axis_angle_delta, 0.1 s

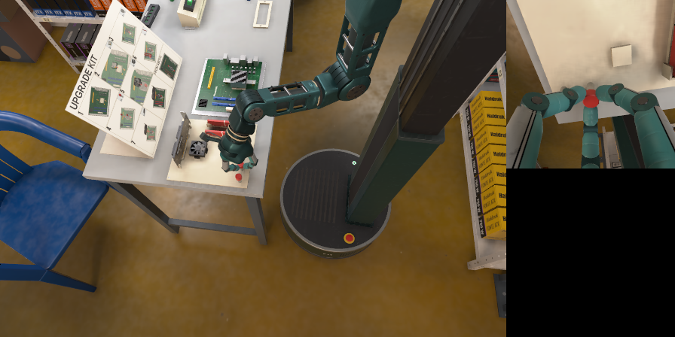R 352 182 43, 0 0 -100, -62 -78 0, 15, tips 0 -15 153, 14 8 153, -14 8 153. Base. Camera 158 593 968, 15 -39 -91, -98 -18 -9

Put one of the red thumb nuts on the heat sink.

position: 0.0 0.0 0.0; gripper: 0.0; thumb: 0.0 1.5 -0.7; index: -1.8 -1.1 -1.1; middle: 1.8 -1.0 -1.1
base: 0.0 0.0 0.0
